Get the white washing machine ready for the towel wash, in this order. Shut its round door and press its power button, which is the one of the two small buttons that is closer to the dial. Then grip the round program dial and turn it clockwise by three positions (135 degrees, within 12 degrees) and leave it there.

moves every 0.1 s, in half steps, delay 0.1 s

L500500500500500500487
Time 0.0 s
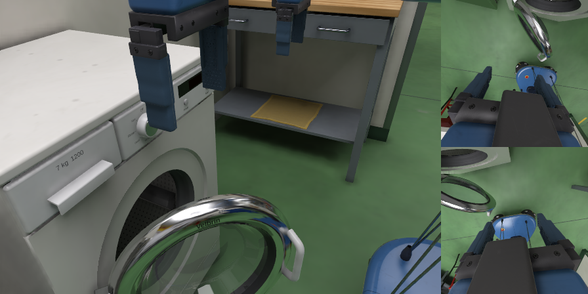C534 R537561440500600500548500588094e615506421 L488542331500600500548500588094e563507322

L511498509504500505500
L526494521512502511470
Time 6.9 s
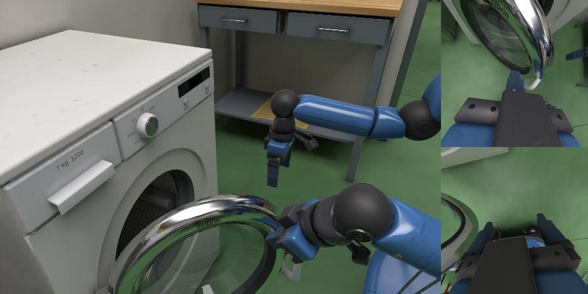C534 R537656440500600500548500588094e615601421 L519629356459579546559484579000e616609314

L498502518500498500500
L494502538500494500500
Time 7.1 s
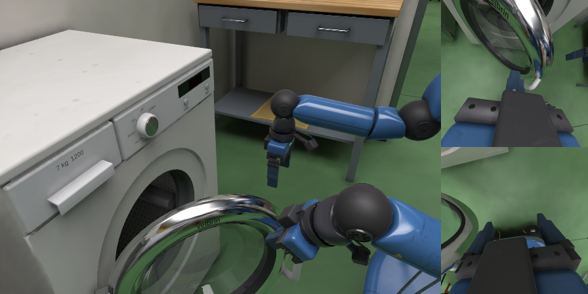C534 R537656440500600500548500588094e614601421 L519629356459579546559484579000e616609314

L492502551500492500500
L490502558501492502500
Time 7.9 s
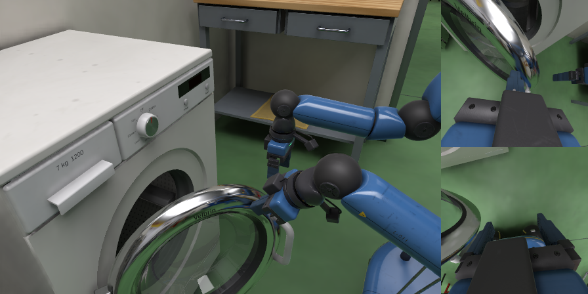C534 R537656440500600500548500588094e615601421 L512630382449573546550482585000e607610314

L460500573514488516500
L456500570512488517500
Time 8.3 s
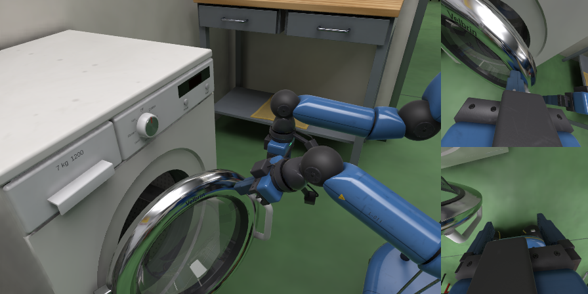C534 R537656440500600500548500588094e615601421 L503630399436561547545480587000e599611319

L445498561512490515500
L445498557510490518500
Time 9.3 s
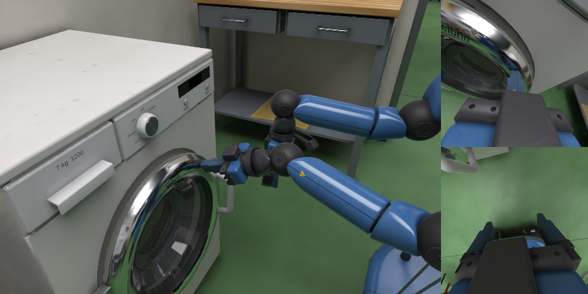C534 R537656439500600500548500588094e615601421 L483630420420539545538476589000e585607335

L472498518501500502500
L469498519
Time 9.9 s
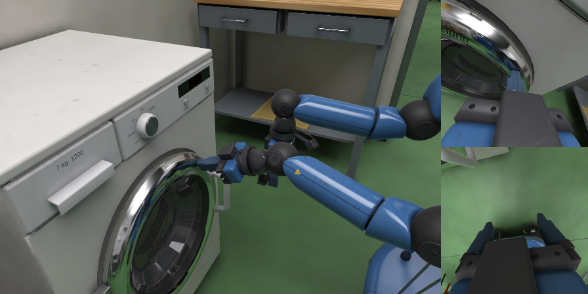C534 R537655440500600500548500588094e614601421 L481630422419538545538476589000e583606337

L470498517
R498504501
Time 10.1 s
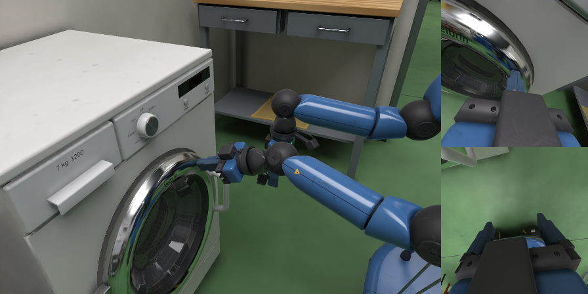C534 R537655439500600500548500588094e614601421 L481630422419538545538476589000e582606338

hold
hold
L493490504
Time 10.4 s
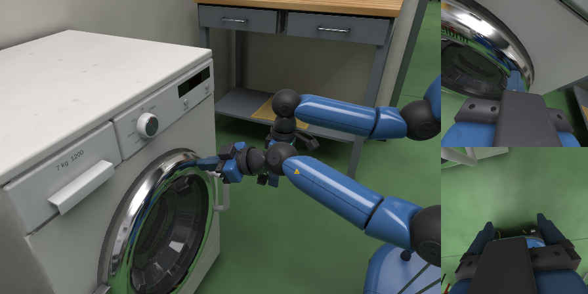C534 R537655439500600500548500588094e615601421 L481630422419538545538476589000e582606338

L515478495
L536456488502500506500
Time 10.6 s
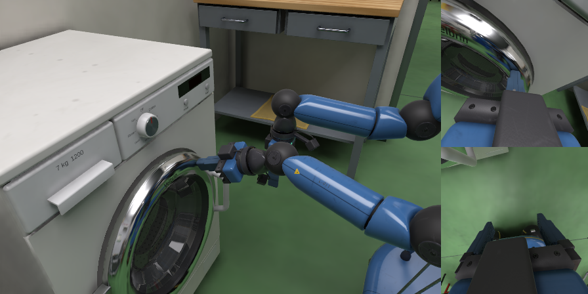C534 R537656440500600500548500588094e615601421 L481630422419538545538476589000e583606337

R502498499 L547436484506500513500
R503496497 L530418496511498520500
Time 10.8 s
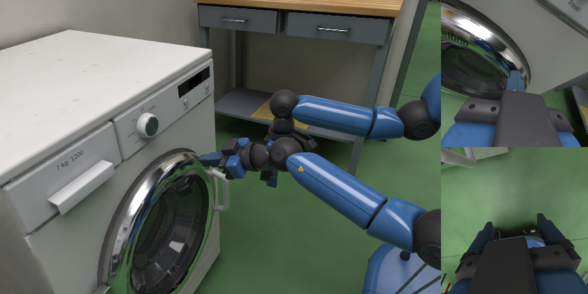C534 R537656440500600500548500588094e614601421 L484625421418536545539476589000e585607335

L505410515513498525500
L493408528515500526500
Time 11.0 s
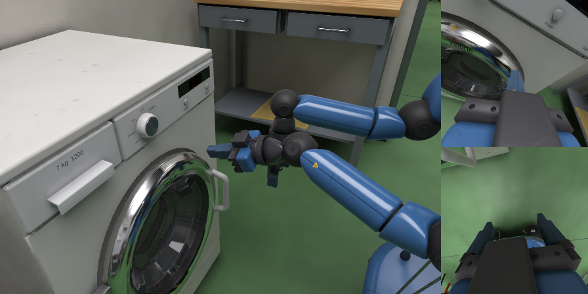C534 R537656440500600500548500588094e615601421 L488616420416528546540475588000e588608333

L487408530515500526500
L478416533512500523500
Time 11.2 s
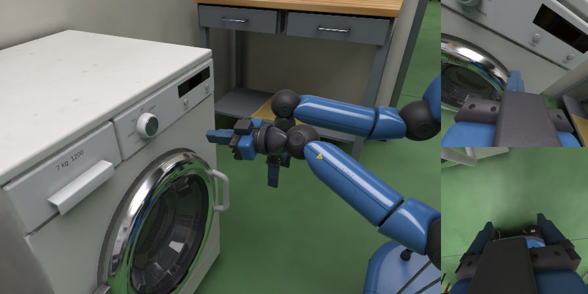C534 R537656439500600500548500588094e615601421 L487606423413517547542474587000e588608334

L470432536509500520500
L462458532506500513500
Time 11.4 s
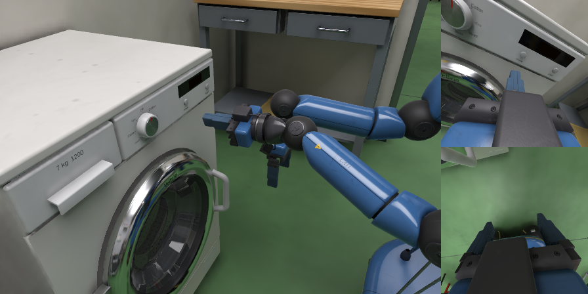C534 R537656440500600500548500588094e614601421 L485597427412507548545474586000e585607337

L458484527
L466496518
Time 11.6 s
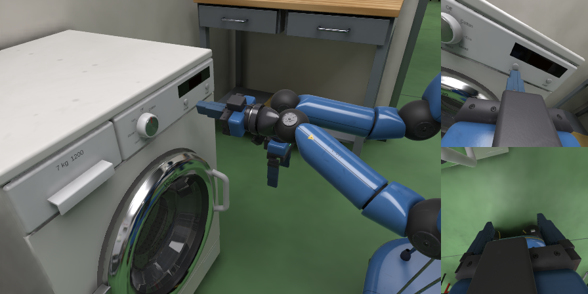C534 R537656440500600500548500588094e614601421 L481592431412501548546474585000e582605341

L479498512
L486498507
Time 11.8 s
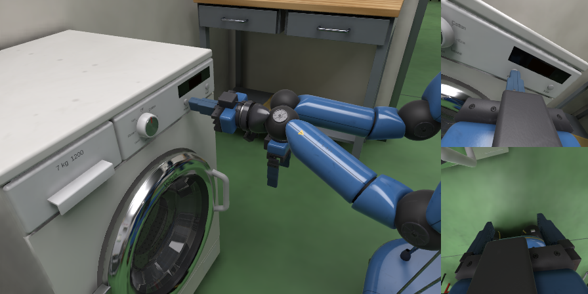C534 R537656440500600500548500588094e614601421 L477591433412500548546474585000e579603344

L487500506
L489502506
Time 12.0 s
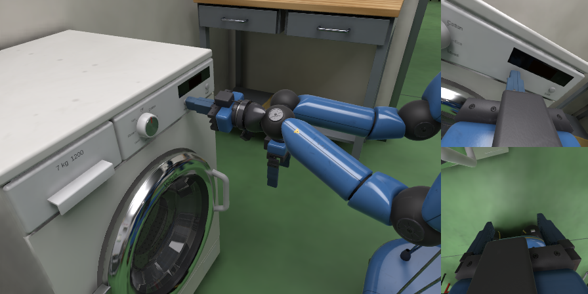C534 R537656440500600500548500588094e614601421 L475591434412500548546474585000e578602346

L489500506
R500502500 L489500506
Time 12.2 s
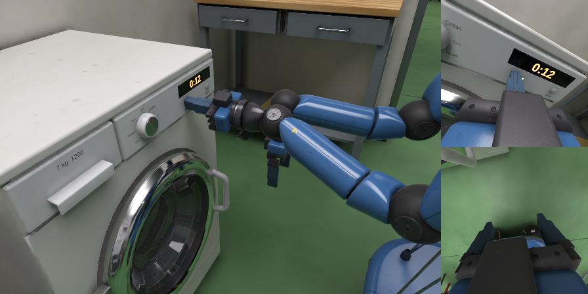C534 R537656440500600500548500588094e614601421 L474591434412500548546474585000e577602346

hold
hold
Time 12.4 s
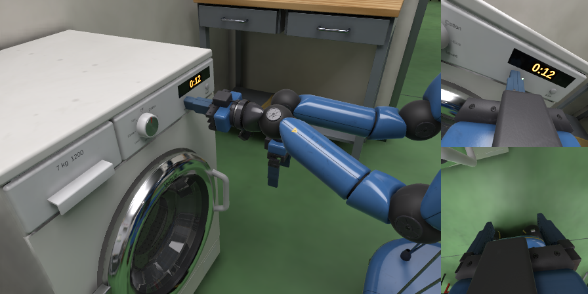C534 R537656440500600500548500588094e615601421 L474591434412500548546474585000e577602346

hold
L517500488
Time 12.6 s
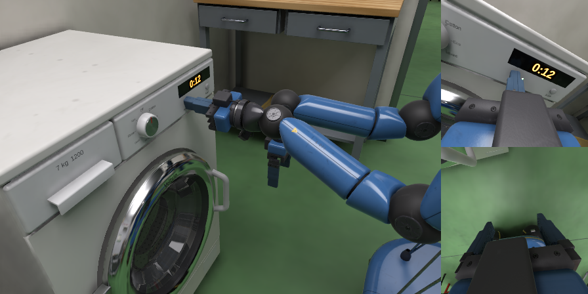C534 R537656440500600500548500588094e615601421 L474591434412500548546474585000e577602346

L541500467500500500540
L538496438500500500540
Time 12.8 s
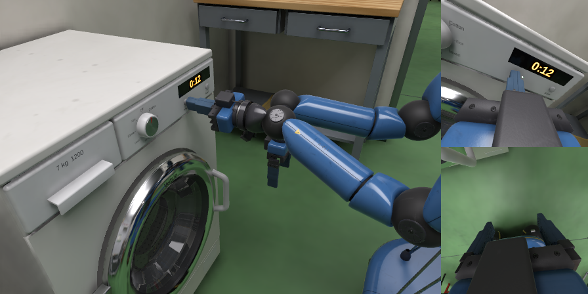C534 R537656440500600500548500588094e615601421 L477591432412500548546474585000e578603345

L517490414501500502540
L481488407501500502540
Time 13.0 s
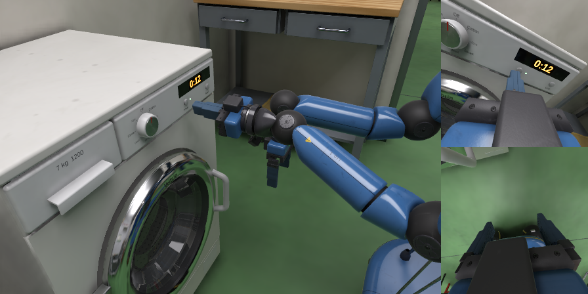C534 R537656440500600500548500588094e614601421 L480590425412500548546474585005e583606339

L453490412500500500540
R499500503 L440490417500500500540
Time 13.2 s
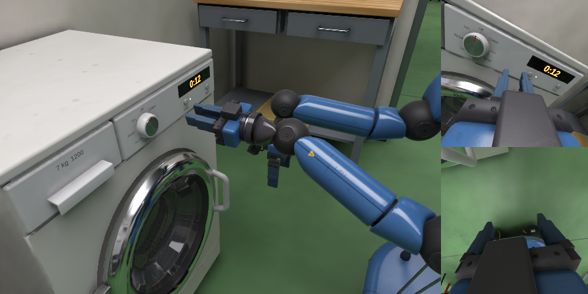C534 R537656439500600500548500588094e615601421 L477589414412500548546474585034e585607333

L440488419500500500540
L451488430500500500527
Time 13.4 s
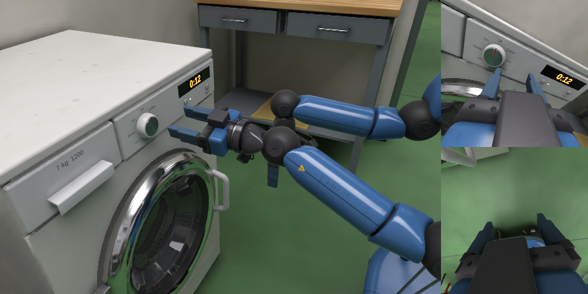C534 R537656440500600500548500588094e615601421 L470588405412500548546474585063e584608331

L465492448
L482496472
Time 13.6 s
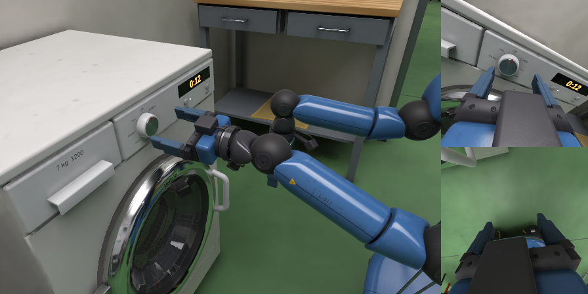C534 R537656440500600500548500588094e614601421 L465587398412500548546474585082e583608329

hold
hold
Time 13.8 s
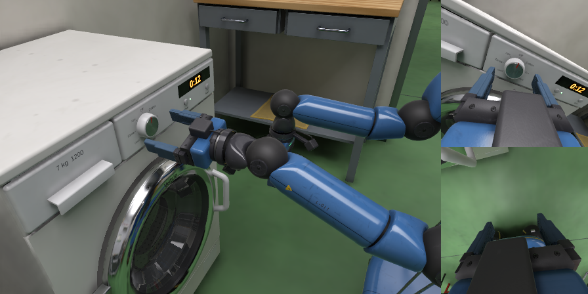C534 R537656440500600500548500588094e614601421 L464587396412500548546474585082e582608328

hold
hold
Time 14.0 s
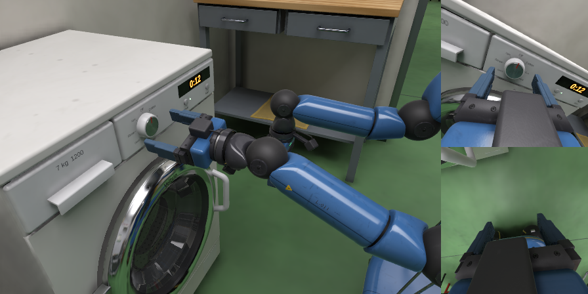C534 R537656440500600500548500588094e614601421 L464587396412500548546474585082e582608328

L482500510500500500490
L464502519500500500488
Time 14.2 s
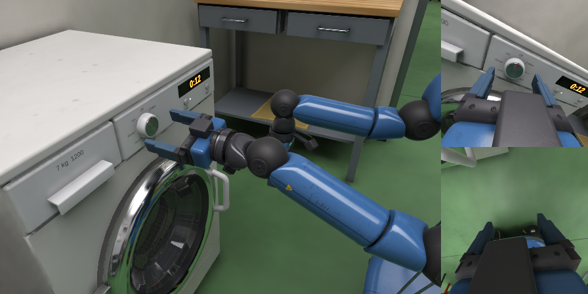C534 R537656440500600500548500588094e614601421 L463587396412500548546474585082e582608328

L462502519
L470500517
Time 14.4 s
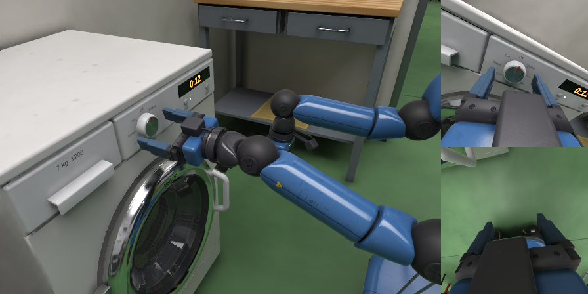C534 R537656440500600500548500588094e614601421 L459587398412500548546474585074e578606331

L482498510
hold
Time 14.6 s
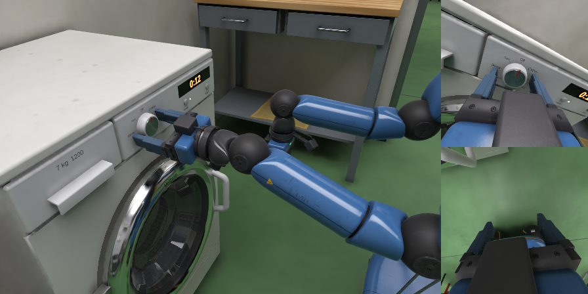C534 R537656440500600500548500588094e614601421 L456587400412500548546474585070e575605332

hold
L502500499500500500460
L502500499500500500460
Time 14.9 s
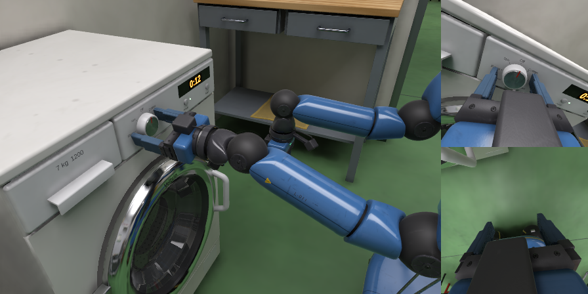C534 R537656440500600500548500588094e614601421 L456587400412500548546474585070e574605333

L500500500500500500460
hold
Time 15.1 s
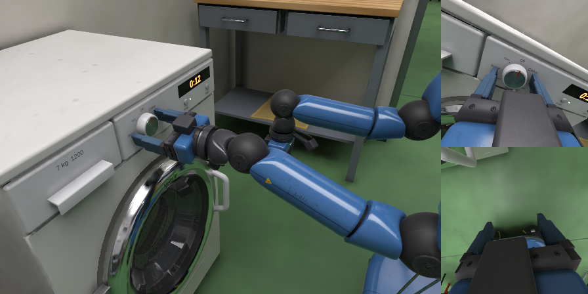C534 R537656440500600500548500588094e614601421 L456587400412500548546474585063e575605333

L500498500500500500460
L500498500500500500490
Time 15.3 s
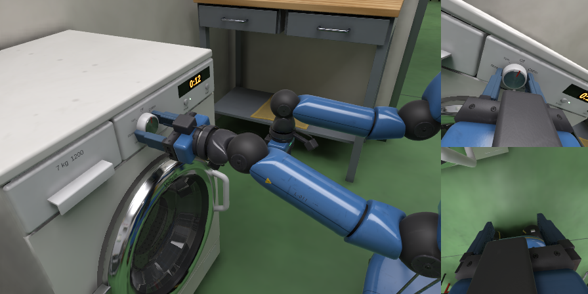C534 R537656440500600500548500588094e614601421 L456587400412500548546474585051e574605333

L500498500498500501490
L500500500484500510490
L500500500466500518500
